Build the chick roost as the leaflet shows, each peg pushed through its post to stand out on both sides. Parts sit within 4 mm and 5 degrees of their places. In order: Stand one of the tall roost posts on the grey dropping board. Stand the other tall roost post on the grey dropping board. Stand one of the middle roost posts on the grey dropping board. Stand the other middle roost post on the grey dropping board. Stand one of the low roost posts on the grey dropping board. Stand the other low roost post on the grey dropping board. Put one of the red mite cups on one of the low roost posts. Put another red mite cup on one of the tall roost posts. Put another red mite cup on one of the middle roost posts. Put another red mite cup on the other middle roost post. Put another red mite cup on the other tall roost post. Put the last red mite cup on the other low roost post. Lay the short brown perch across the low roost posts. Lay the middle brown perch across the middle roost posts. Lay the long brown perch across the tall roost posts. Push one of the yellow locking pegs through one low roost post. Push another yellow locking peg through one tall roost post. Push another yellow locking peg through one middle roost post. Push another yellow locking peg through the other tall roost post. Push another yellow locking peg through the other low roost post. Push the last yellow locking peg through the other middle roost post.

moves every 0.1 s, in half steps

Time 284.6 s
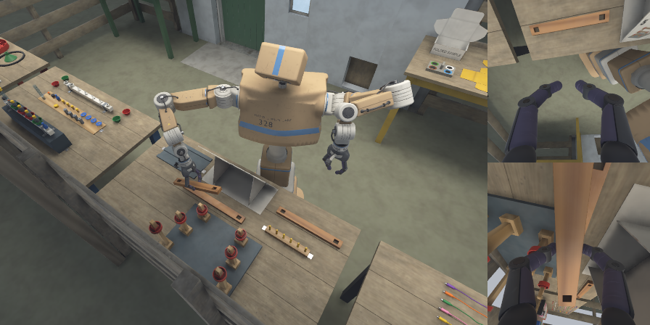C552 R424798454520594474547514587033t500476645i500525646e391717520 L585747437504600497425505566020t500519646i500482647e632665461

R600458476497502494500
R600458470
R597458465503504500500
R594460459506504503500
R589462450509506505500e561466381
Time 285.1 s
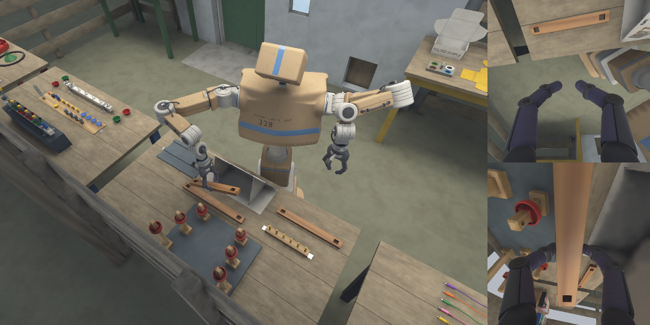C552 R448788445520594474550513586033t500476645i500525646e397713499 L585747437504600497425505566020t500519646i500482647e632665461

R585464440513508507500e579444379
R572468427519508512500e603430380
R556472418525508518500e627424386
R532482420526508519500e635434407
R514488427522508518500e627456430
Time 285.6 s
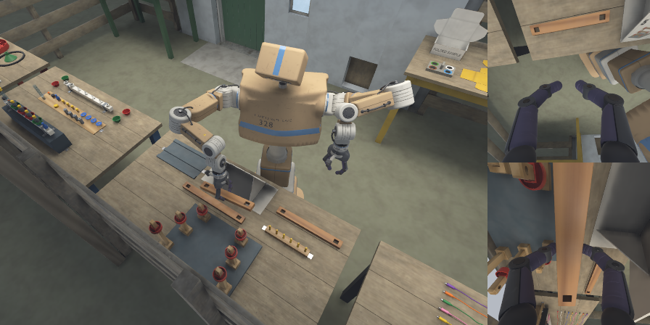C552 R464782426508599491555503584033t500476645i500525646e423697471 L585747436503600497425505566020t500519646i500482647e632665461

R499496443517506514500e609476449
R493498461513504510500e587490464
R492496479506502506500
hold
R497498503499500501500
